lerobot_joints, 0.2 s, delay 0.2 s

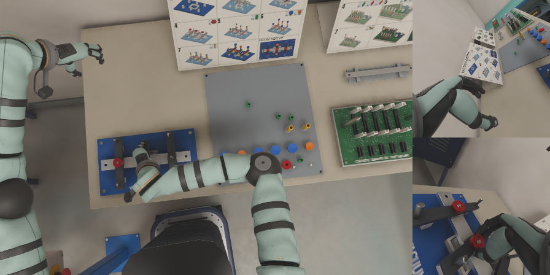R joints 72 24 -79 104 61 -94 111, 434 57 58, 0 0 -100, 96 28 0, 18, tips 5 24 103, 21 55 105, 4 55 105. L joints 91 31 -43 35 118 -95 -12, 662 124 296, 0 0 -100, -49 87 0, 50, tips 13 -8 105, 20 -71 106, 5 -71 106. Torso joints 298. Base. Camera 308 -125 1042, 17 -2 -99, -15 -99 0
{"right_j1.pos": 71.8, "right_j2.pos": 23.8, "right_j3.pos": -78.8, "right_j4.pos": 103.6, "right_j5.pos": 60.6, "right_j6.pos": -94.2, "right_j7.pos": 111.0, "right_grip.pos": 22, "right_thumb_x.pos": 4.8, "right_thumb_y.pos": 24.3, "right_thumb_z.pos": 103.4, "right_index_x.pos": 20.6, "right_index_y.pos": 54.5, "right_index_z.pos": 104.8, "right_middle_x.pos": 4.3, "right_middle_y.pos": 55.4, "right_middle_z.pos": 104.6, "left_j1.pos": 91.1, "left_j2.pos": 31.2, "left_j3.pos": -42.9, "left_j4.pos": 35.5, "left_j5.pos": 118.2, "left_j6.pos": -94.8, "left_j7.pos": -11.9, "left_grip.pos": 62, "left_thumb_x.pos": 12.6, "left_thumb_y.pos": -8.1, "left_thumb_z.pos": 104.6, "left_index_x.pos": 20.3, "left_index_y.pos": -70.6, "left_index_z.pos": 105.5, "left_middle_x.pos": 5.4, "left_middle_y.pos": -70.7, "left_middle_z.pos": 105.6, "t1.pos": 298.0, "forward.pos": 0.0, "left.pos": 0.0, "turn_left.pos": 0.0}

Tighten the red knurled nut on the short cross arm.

{"right_j1.pos": 71.8, "right_j2.pos": 17.4, "right_j3.pos": -77.6, "right_j4.pos": 99.1, "right_j5.pos": 68.9, "right_j6.pos": -114.0, "right_j7.pos": 135.6, "right_grip.pos": 3, "right_thumb_x.pos": 21.1, "right_thumb_y.pos": 47.4, "right_thumb_z.pos": 95.1, "right_index_x.pos": 18.5, "right_index_y.pos": 45.0, "right_index_z.pos": 101.7, "right_middle_x.pos": 4.3, "right_middle_y.pos": 44.7, "right_middle_z.pos": 100.5, "left_j1.pos": 91.1, "left_j2.pos": 31.2, "left_j3.pos": -42.8, "left_j4.pos": 35.5, "left_j5.pos": 118.2, "left_j6.pos": -94.8, "left_j7.pos": -11.9, "left_grip.pos": 62, "left_thumb_x.pos": 12.7, "left_thumb_y.pos": -7.8, "left_thumb_z.pos": 104.6, "left_index_x.pos": 20.3, "left_index_y.pos": -71.2, "left_index_z.pos": 105.5, "left_middle_x.pos": 5.4, "left_middle_y.pos": -71.2, "left_middle_z.pos": 105.7, "t1.pos": 298.1, "forward.pos": 0.0, "left.pos": 0.0, "turn_left.pos": 0.0}
